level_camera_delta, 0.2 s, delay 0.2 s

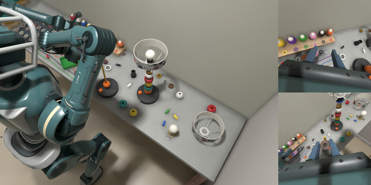R -224 729 649, 67 71 24, 34 0 -94, 31. L -281 866 925, 65 71 28, 39 0 -92, 47. Base. Camera 1026, 0 85 53, 100 1 0

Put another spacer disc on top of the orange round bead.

R525502509500500500494 L500500500
